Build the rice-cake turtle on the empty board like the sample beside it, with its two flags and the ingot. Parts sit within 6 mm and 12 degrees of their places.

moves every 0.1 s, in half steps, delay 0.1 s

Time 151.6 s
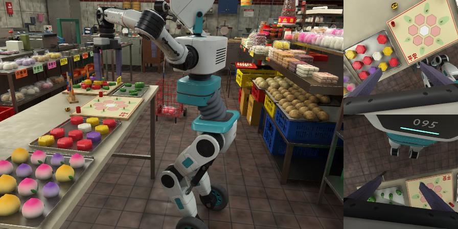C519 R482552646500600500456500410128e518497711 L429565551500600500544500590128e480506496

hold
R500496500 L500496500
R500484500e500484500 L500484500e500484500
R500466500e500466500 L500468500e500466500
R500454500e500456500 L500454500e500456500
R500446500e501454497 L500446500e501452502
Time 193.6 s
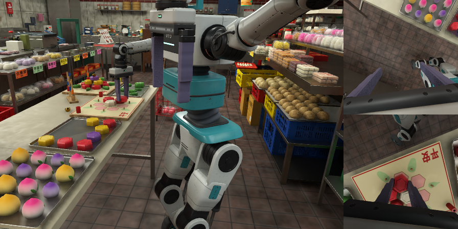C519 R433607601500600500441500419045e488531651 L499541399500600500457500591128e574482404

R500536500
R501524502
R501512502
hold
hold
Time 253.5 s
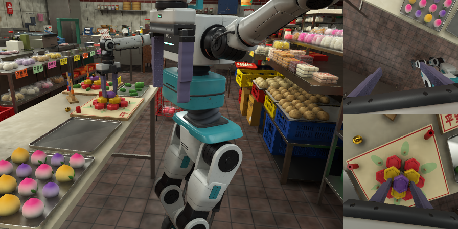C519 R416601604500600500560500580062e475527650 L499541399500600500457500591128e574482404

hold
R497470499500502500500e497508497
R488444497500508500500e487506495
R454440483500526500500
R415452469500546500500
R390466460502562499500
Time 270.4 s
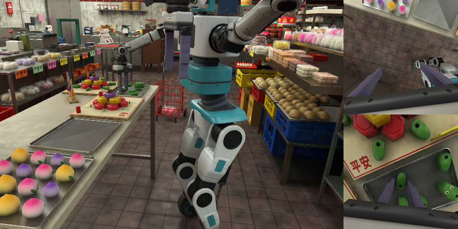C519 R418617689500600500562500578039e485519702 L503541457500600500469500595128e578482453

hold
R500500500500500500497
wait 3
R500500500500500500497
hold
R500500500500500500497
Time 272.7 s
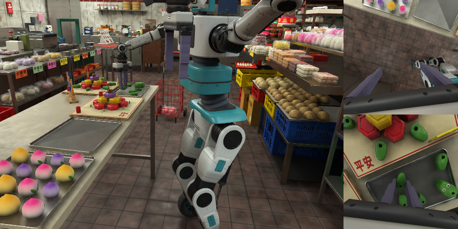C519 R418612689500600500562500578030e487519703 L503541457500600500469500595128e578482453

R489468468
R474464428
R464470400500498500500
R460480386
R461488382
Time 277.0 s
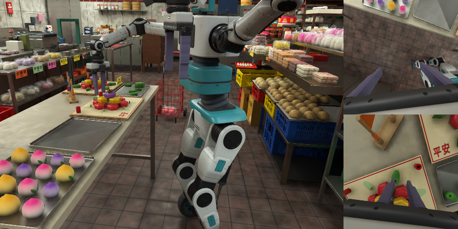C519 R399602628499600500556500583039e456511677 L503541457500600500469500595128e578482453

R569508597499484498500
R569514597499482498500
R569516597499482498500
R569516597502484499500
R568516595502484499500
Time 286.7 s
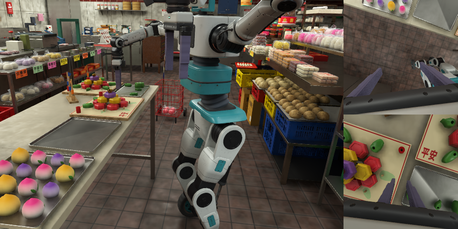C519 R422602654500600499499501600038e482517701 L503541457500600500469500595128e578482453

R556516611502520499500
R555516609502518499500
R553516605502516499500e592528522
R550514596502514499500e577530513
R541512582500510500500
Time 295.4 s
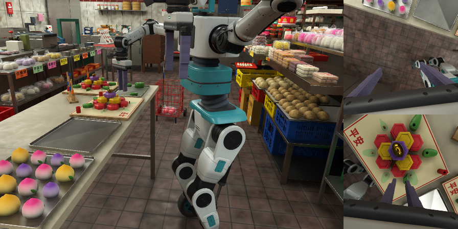C519 R428599628500600499431501572031e468514691 L503541457500600500469500595128e578482453

R496500510
hold
hold
hold
hold
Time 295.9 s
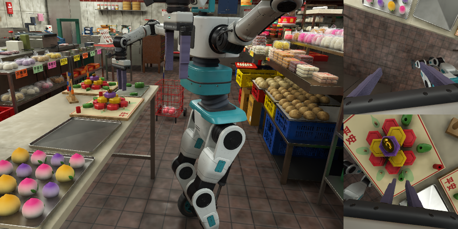C519 R427600631500600500432500573031e468514691 L503541457500600500469500595128e578482453

R498520501500502500500
R496542502500504500500
R498552501
R500550500
R500542500
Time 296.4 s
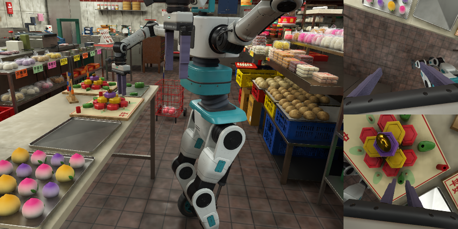C519 R427609631501600500433500574031e466516689 L503541457500600500469500595128e578482453

R500532500
R500516500
R500504500
hold
R500500500
R500500500500500500497
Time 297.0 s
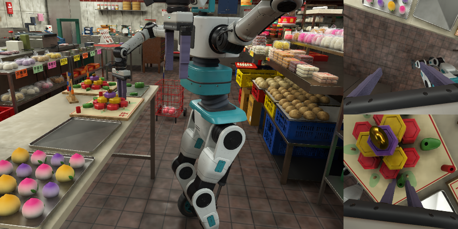C519 R427614631500600500433500574031e465518689 L503541457500600500469500595128e578482453

hold
hold
hold
R500500500500500500497
hold
hold
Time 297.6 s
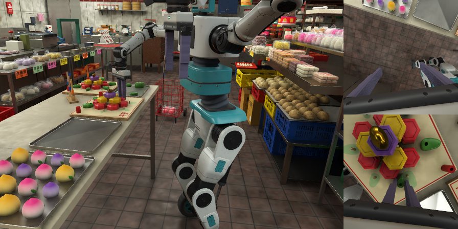C519 R427614631500600500433500574025e465518689 L503541457500600500469500595128e578482453

hold
hold
hold
R500500500500500500497
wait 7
R500474500
R499446498500498500500
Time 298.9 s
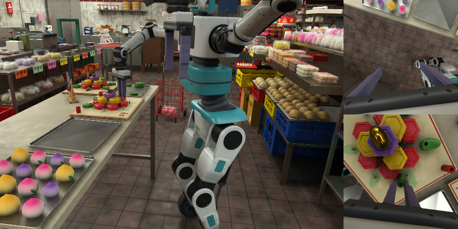C519 R427613631501600500433500574022e466517689 L503541457500600500469500595128e578482453

R496422491501492502500e510472509
R496410480500484500500
R488408455500476500500
R481418430500472500500
R475440406502468499500
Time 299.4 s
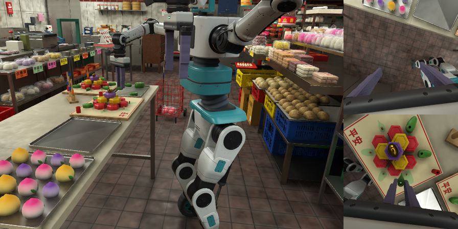C519 R425591624499600499423500564022e463510685 L503541457500600500469500595128e578482453

R472464392502466499500
R469486387500466500500
R470500384498466501500
R469518387498466501500e451502395
R473538394500466500500e461510397
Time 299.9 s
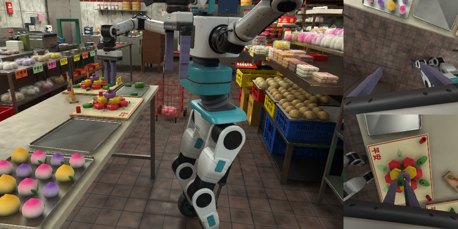C519 R417585594500600500407500537022e447506658 L503541457500600500469500595128e578482453

R477560416498470501500
R483576440498476501500
R489578468499482503500
R495572487499486503500
R497556497
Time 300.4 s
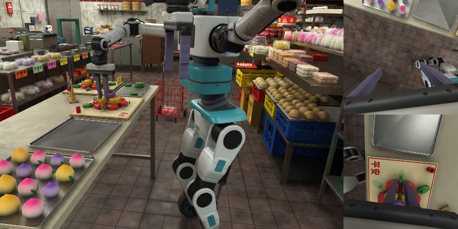C519 R413602577500600501401500514022e442516642 L503541457500600500469500595128e578482453

R498540501498498501500
R500520500
hold
R501502502
hold
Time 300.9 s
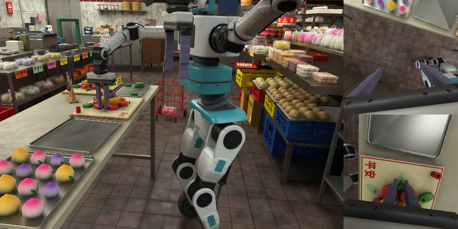C519 R412609576500600500401500512022e442518642 L503541457500600500469500595128e578482453

hold
hold
R500502500500500500514
hold
R500500500
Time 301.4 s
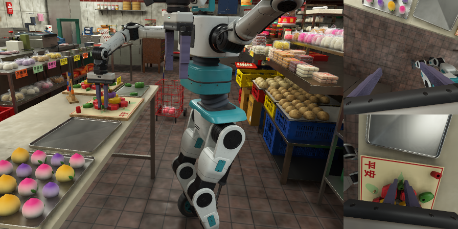C519 R412609576500600500401500512022e442518642 L503541457500600500469500595128e578482453

hold
hold
R500500500
hold
hold
R499500498500486500491
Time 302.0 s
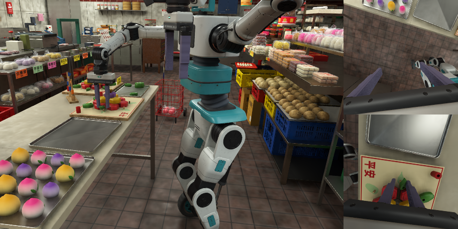C519 R412609576500600500401500512036e442518642 L503541457500600500469500595128e578482453

R501498497500472500500
R501498497500468500500
R501500497500468500500
R503502497500470500500
R501500497500474500500
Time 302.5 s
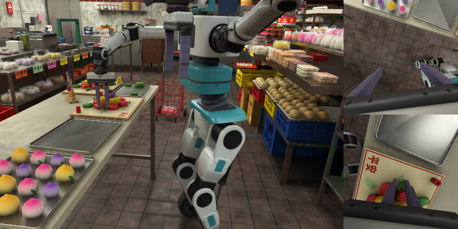C519 R413609576500600500401500487027e442519641 L503541457500600500469500595128e578482453

R502500499500484500500
hold
hold
hold
R497500503500488500500
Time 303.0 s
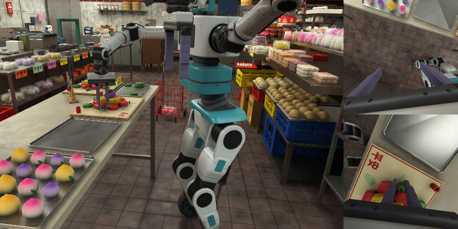C519 R413609576499600500403499477027e442519642 L503541457500600500469500595128e578482453

R493500505500478500500
R493500505500476500500
R494502502500480500500
R496508502
R498512501
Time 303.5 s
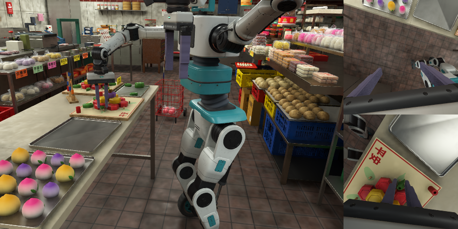C519 R411609577500600499408499461027e442520642 L503541457500600500469500595128e578482453

R500514500
R500512500
hold
R500502500
hold
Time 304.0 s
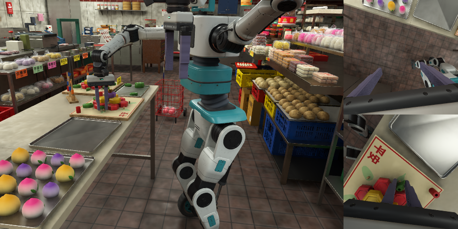C519 R411612577500600500408499461027e442521642 L503541457500600500469500595128e578482453

hold
R498500501500512500500
R496500502500526500500
R499500503500532500500e498492496
R501500502500532500500
R501498502500530500500
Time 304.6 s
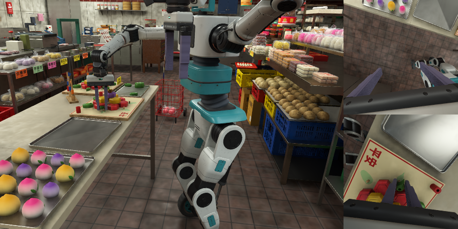C519 R411612577499600500402499479027e442520641 L503541457500600500469500595128e578482453

R502500504499526498500
R501500502499516498500
hold
hold
hold
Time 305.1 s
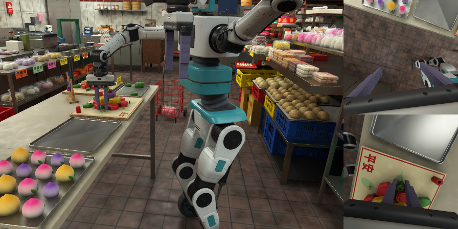C519 R411612577500600499400500495027e442520642 L503541457500600500469500595128e578482453

R500502500500500500497
hold
R500500500
hold
hold
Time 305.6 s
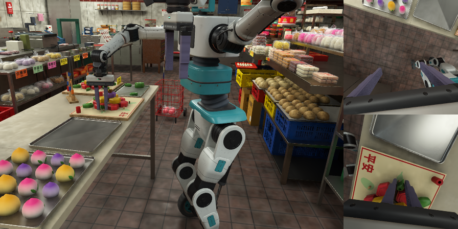C519 R411612577500600499400500495024e442520642 L503541457500600500469500595128e578482453

R500500500500500500497
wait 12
R500500500500500500497
hold
hold
hold
hold
hold
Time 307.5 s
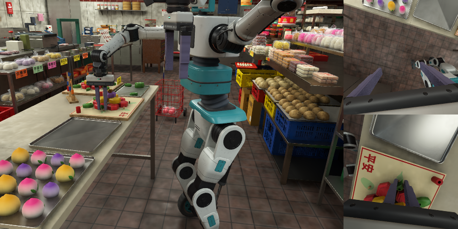C519 R411612577500600499400500495020e442520642 L503541457500600500469500595128e578482453

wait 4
R500500500
hold
hold
R500494500
R499488498
R498478496
R498474494503500501500
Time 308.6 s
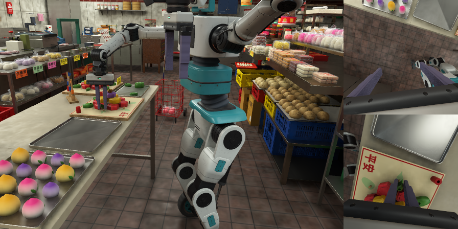C519 R411610577500600499400500495020e442519642 L503541457500600500469500595128e578482453

R486480488511506500500
R474490480520512500500
R468502475524514501500
R465512474524512501500
R472518481520510500500
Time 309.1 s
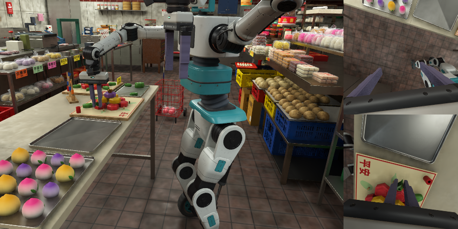C519 R404608572501599516400500504020e442520622 L503541457500600500469500595128e578482453

R483520490517506499500
R491512495512502502500
hold
R498500501
hold
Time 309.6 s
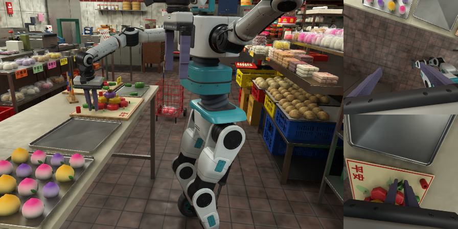C519 R402611570501597524400500507020e444524611 L503541457500600500469500595128e578482453

hold
R500506500
R500512500
R500512500
R500508500
